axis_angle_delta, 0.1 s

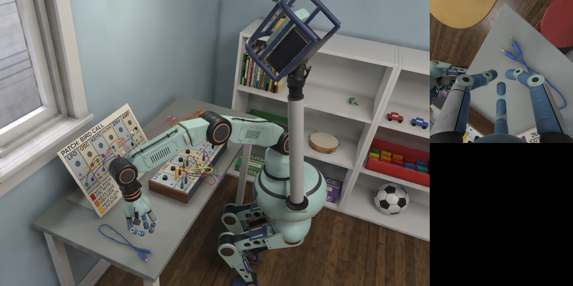R 424 460 823, -26 5 -96, 95 -17 -27, 18, tips 0 -17 147, 15 8 147, -15 8 147. Base. Camera 155 1247 1787, 6 -81 -58, -99 -12 7

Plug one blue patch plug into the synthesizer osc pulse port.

position: 0.1 0.1 -0.6; rotation: 0.83 -0.53 -0.18 0.5; gripper: 1.8; thumb: 0.0 0.0 0.0; index: 0.1 0.1 0.1; middle: 0.0 0.0 0.0
